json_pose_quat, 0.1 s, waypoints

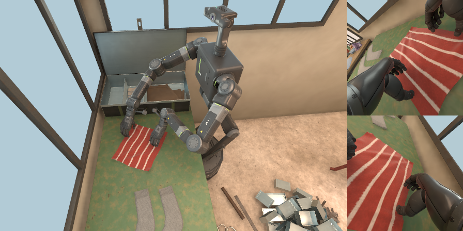R 583 40 841, 0 0 -100, 65 76 0, 62, tips 15 8 124, 21 85 125, 4 85 125, -13 86 122, -28 88 109. L 415 147 840, -1 -1 -100, -81 -59 1, 62, tips 15 -8 124, 21 -85 125, 4 -85 125, -13 -86 121, -27 -88 109. Base. Camera 470 848 1933, -15 -62 -77, -97 24 0
{"right": {"position": [0.583, 0.040, 0.841], "rotation": [0.002, 0.348, 0.938, -0.002], "gripper": 0.062, "thumb": [0.015, 0.008, 0.124], "index": [0.021, 0.085, 0.125], "middle": [0.004, 0.085, 0.125], "ring": [-0.013, 0.086, 0.122], "little": [-0.028, 0.088, 0.109]}, "left": {"position": [0.415, 0.147, 0.840], "rotation": [0.005, 0.891, -0.453, -0.002], "gripper": 0.062, "thumb": [0.015, -0.008, 0.124], "index": [0.021, -0.085, 0.125], "middle": [0.004, -0.085, 0.125], "ring": [-0.013, -0.086, 0.121], "little": [-0.027, -0.088, 0.109]}, "base": [0.000, 0.000, 0.000]}

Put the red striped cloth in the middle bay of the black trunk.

{"right": {"position": [0.582, 0.040, 0.832], "rotation": [0.003, 0.352, 0.936, -0.002], "gripper": 0.061, "thumb": [0.015, 0.009, 0.124], "ring": [-0.013, 0.085, 0.121], "little": [-0.028, 0.087, 0.109]}, "left": {"position": [0.414, 0.146, 0.830], "rotation": [0.003, 0.891, -0.455, -0.002], "index": [0.021, -0.084, 0.125], "middle": [0.004, -0.084, 0.125], "ring": [-0.013, -0.085, 0.122]}, "base": [-0.001, 0.000, 0.000]}
